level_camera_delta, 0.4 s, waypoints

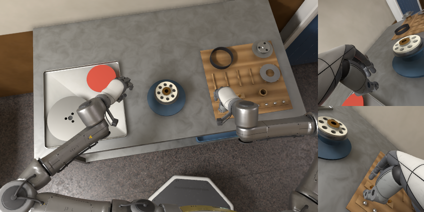R 236 1044 333, -1 100 1, -28 -1 96, 17, tips 15 27 134, 16 73 136, 7 47 80, -11 44 72. L -154 1025 385, 18 94 29, -49 34 -80, 22, tips 15 -32 134, 25 -70 136, 6 -69 136, -11 -70 131. Base. Camera 1138, -1 95 30, 100 2 0

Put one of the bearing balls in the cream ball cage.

R535530490499508498499t500500500i500500500m500500500r500500500 L500499500500500500500t500500500i500501500m500499500r500500500 B500500500
